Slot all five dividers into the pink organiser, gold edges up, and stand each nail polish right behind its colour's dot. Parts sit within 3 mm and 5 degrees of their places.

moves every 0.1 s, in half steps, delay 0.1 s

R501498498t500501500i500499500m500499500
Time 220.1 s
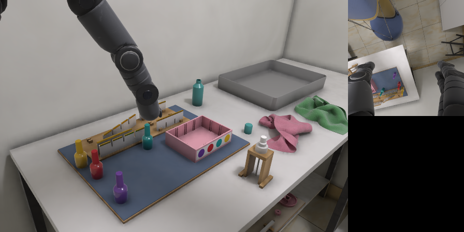C529 R473534311500600500407500464152t500408677i515590678m485590678e563413369

R500498500500498500500t500509500i500491500m500491500
R501496505500496500500t500512500i500488500m500488500
R503494523500490500500t500511499i500489499m500489499
R504492546500480500500t500508499i500490499m500490499
R505492576500468500500t500507500i500489500m500489500
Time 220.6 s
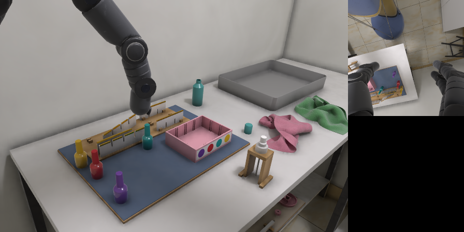C529 R473533315500600500409500458134t500421677i515577678m485577678e565413370

R508496603500456500500t500506500i500488500m500488500e549486523
R509498622500448500500t500506500i500488500m500488500e553484521
R507496628500446500500t500507500i500488500m500488500e549486519
R506496630502444501500t500508500i500488500m500488500e544488516
R507498633502442501500t500508500i500488500m500488500e538488510
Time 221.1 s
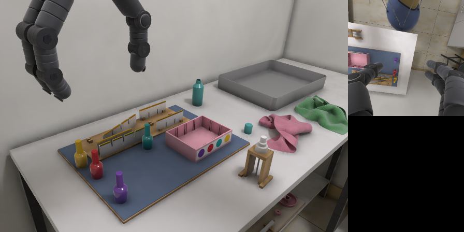C529 R475533346500600499437499423106t500431677i515559678m485559678e577410376

R506498630502442501500t500509500i500488500m500488500e529490505
R505498632502444501500t500509500i500488500m500488500e521492503
R507502633502444501500t500510500i500488500m500488500e513494501
R506506630502442501500t500510500i500489500m500489500
R505518632503442502500t500510500i500495500m500495500
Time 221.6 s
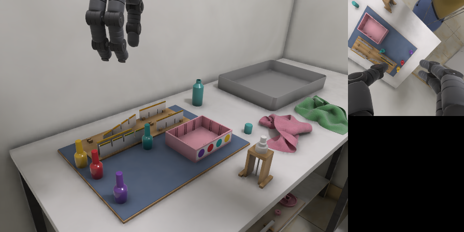C529 R477533383500600498486498401074t500445677i515542678m485542678e585407378

R505534632503442502500t500511500i500495500m500495500e482516511
R506552635503442499500t500512500e470524515
R506566630503444499500t500501500i500499500m500499500e463536525
R504578627503444502500t500507499i500493499m500493499e470560557
R504582622503446502500t500505500i500499500m500499500e486588593
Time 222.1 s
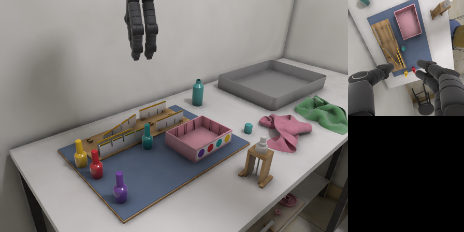C529 R479546420501600499539499408056t500457677i515536678m485536678e580412382

R504584606503454502500t500508499i500496499m500496499e494604607
R503584580502466501500t500514497i500492498m500492498e498602596
R501582547502476501500t500501500i500502500m500502500e498594580
R498576520504488500500t500497501e498582564
R498564503504496500500
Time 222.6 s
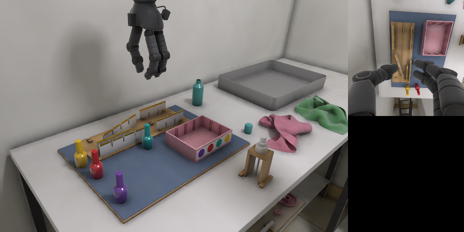C529 R480569444500600499568499426040t500468675i515531677m485531677e579436406

R498550496i500503501
R498532496
R499516497
R499504497
hold
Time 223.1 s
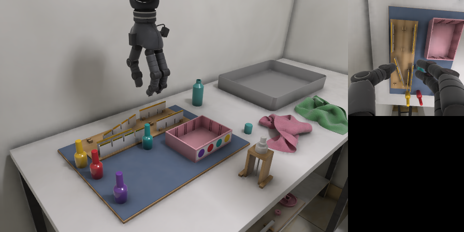C529 R480579444500600500568500427049t500463677i515535678m485535678e578446412

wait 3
R499496495
hold
hold
Rt500501500i500499500
R495498497500498500500t500509500i500490500m500492500
R487502495498494499500t500512500i500488500m500489500
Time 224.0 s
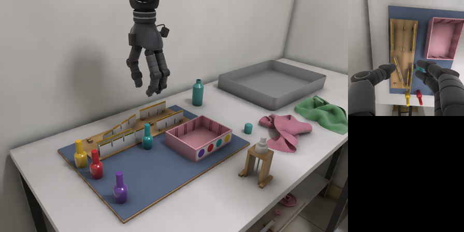C529 R480579444500600500568500427048t500464677i515535678m485535678e578446412

R471512490498486499500t500512500i500488500m500489500e463526497
R455526486498476496500t500512500i500488500m500489500e449546501
R443544483498470496500t500503499i500497499m500499500e432562498
R438556483498470496500t500511496i500491497m500492498e428576501
R449560485499474497500t500502500i500497500m500496500e443586511
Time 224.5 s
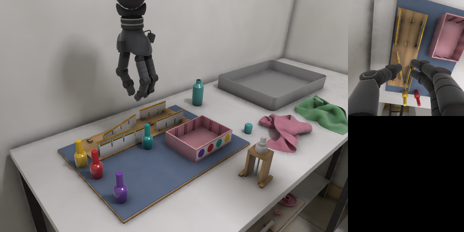C529 R469587441503600498581496442019t500479676i515520678m485522678e564458411

R467558488501482498500t500502501e461576512
R486550492500490500500t500496502i500502501m500501501
R496534495t500508497i500493498m500494498
R499518497t500500501i500499500m500499500
R499508497t500505499i500496499m500496499
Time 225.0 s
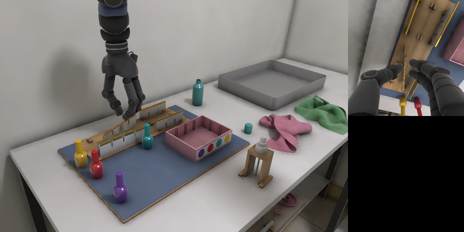C529 R463601439504600497587495452008t500485675i515514677m485516677e559469414

R500502500t500496502i500503501m500501501
Rm500501501
hold
hold
hold
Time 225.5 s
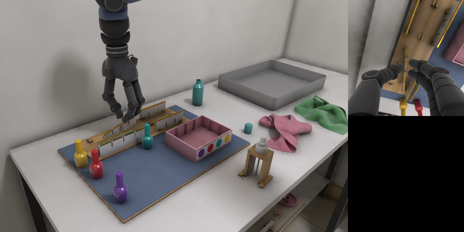C529 R463602440504600497587495452011t500482677i515516678m485516678e559470414

hold
R501496498
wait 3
R501504498
R503510499501500498500
R502518501e495530509
R500524500t500504500i500496500m500496500e499546518
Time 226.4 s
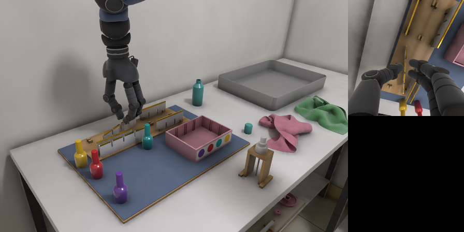C529 R464603440505600498587495452012t500482677i515516678m485516678e559470414

R503522499t500505500m500495500
R501514498t500505500i500495500
R499504497502500501500t500505500i500495500m500495500
Rt500505500i500495500m500495500
Rt500501500i500495500m500495500
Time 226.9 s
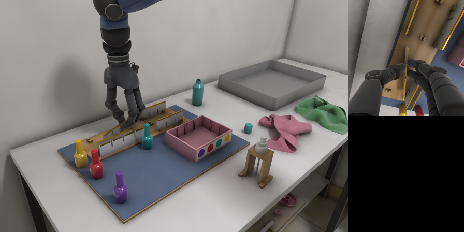C529 R464608440505600498587495451001t500488677i515511678m485511678e559476417

R499498497t500504498i500497499m500497499
R499498497t500509496i500495497m500495497
R499494497t500513494i500493496m500493496
R501482498
R504468498500502500500t500512494i500491496m500491496
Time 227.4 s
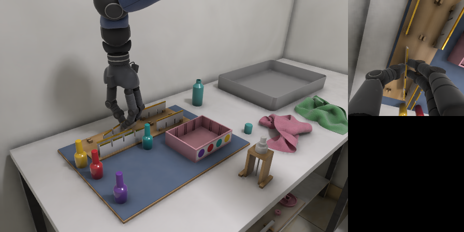C529 R464606440504600498587495451000t500489676i515510678m485510678e560475417

R515452497500504500500t500512495
R534440496500506500500
R566436494499510497500
R595438492499514497500
R618450491498516499500
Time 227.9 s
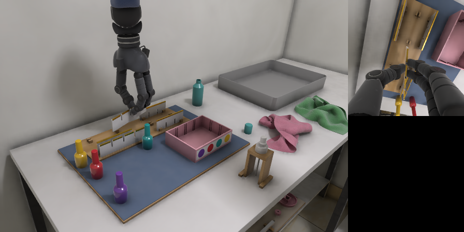C529 R474593439505600498584495446000t500489677i515510678m485510678e569467419

R634466491497520498500e624468536
R636482492498520496500
R632492490498520496500
R613498491497518498500
R590500492497514498500
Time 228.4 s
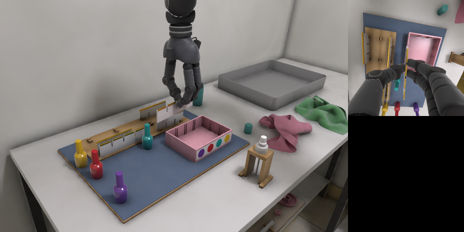C529 R509587437504600496573494432000t500489677i515510678m485510678e603458428

R560506493499510497500e548502509
R533512494
R514522496499502497500
R504530498
R499532497
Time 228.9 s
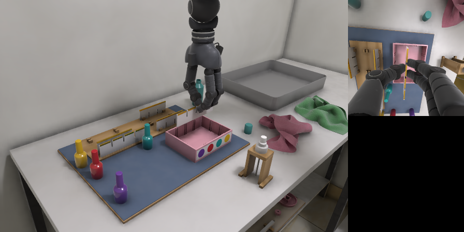C529 R521591437505600495569493428000t500489677i515510678m485510678e616459431

R499526497
R499514497
R499506497
hold
hold
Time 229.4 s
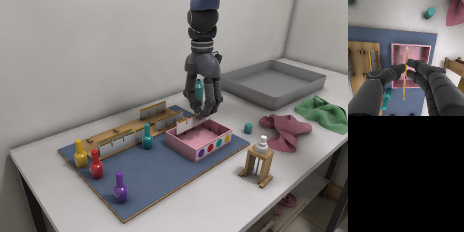C529 R521596437505600495569493428000t500489677i515510678m485510678e615463432

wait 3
R500500500
R499504502499498502500
R499506502
R498504499
R499504497
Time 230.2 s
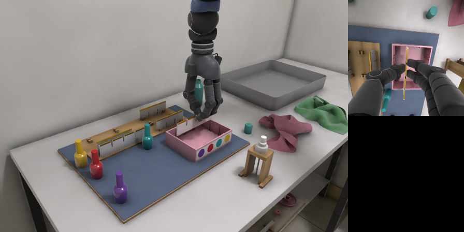C529 R521598437505600495569493428000t500489677i515510678m485510678e616464433

R499506497
R499506497
R499508497
R499510497
R499508497
